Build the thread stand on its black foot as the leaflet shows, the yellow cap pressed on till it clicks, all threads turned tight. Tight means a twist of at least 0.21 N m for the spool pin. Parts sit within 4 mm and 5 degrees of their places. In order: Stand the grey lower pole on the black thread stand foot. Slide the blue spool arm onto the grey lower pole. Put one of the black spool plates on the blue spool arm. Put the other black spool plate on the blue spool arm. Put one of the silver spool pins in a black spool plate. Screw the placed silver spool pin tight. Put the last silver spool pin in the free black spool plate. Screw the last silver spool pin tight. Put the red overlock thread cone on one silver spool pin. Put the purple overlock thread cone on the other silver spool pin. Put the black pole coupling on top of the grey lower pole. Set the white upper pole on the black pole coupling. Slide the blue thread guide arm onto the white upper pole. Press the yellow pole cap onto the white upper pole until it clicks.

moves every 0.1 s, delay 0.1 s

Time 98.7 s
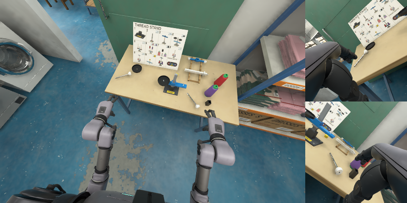C567 R580661284512590541519457589096t515488623i526605624m505606625r489540566l473538559e547655171 L437661307500590543490543410096t515512623i526395624m505394625r489460566l473463560e433655189 E509567

B500499419
B500500420
B500500423
B500499427
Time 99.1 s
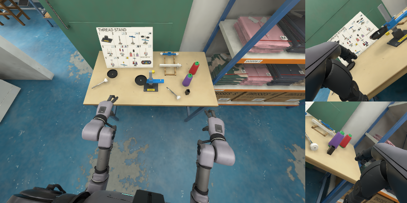C567 R580661284512590541519457589096t515488623i526605624m505606625r489540566l473538559e547655171 L437661307500590543490543410096t515512623i526395624m505394625r489460566l473463560e433655189 E509567

B500499430
B500500434
B500500439
B501500443
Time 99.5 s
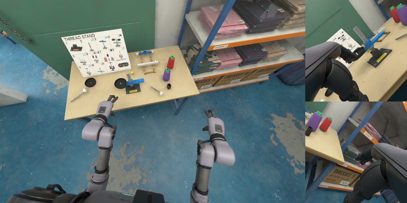C567 R580661284512590541519457589096t515488623i526605624m505606625r489540566l473538559e547655171 L437661307500590543490543410096t515512623i526395624m505394625r489460566l473463560e432655189 E509567

B501499451
B500499457
B500500465
B500500472
